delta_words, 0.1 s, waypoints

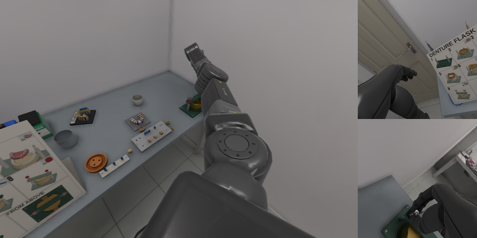R 193 445 700, 0 100 0, 89 -1 -45, 7, tips 15 34 124, 23 52 124, 6 60 126, -10 41 57, -22 42 51. L -491 253 -216, -30 94 17, 81 34 -47, 96, tips 15 12 123, 21 -106 124, 4 -106 125, -13 -107 122, -28 -104 102. Base. Head -60 43. Camera 1318, 6 72 70, 100 -9 0

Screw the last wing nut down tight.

R away 1 ccw 1 open 4t500498500i500502500m500503500r500500501l501499501 L right 0 tipaway 0 B500500500
